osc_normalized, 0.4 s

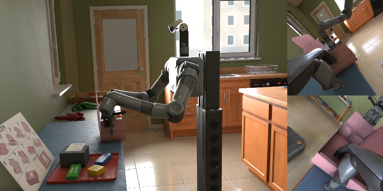R 528 -112 824, 2 -12 -99, -7 99 -12, 84, tips 17 -4 124, 28 96 125, 6 97 124, -17 97 121. L 533 186 906, 0 -26 -97, -5 97 -26, 62, tips 17 -9 124, 27 -84 125, 6 -90 125, -16 -85 121. Base. Camera 485 1763 1351, -9 -98 -16, -99 10 -4

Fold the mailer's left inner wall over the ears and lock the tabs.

[0.000, 0.000, 0.000, 0.000, 0.000, 0.000, -0.78, 0.000, 0.000, 0.000, 0.000, 0.000, 0.000, 0.000, 0.000, 0.000, 0.000, 0.000, 0.000, 0.019, -0.280, 0.043, 0.000, 0.000, 0.000, -0.28, 0.000, 0.000, 0.000, 0.000, 0.000, 0.000, 0.000, 0.021, 0.000, 0.000, 0.000, 0.000, 0.000, 0.000, 0.000]
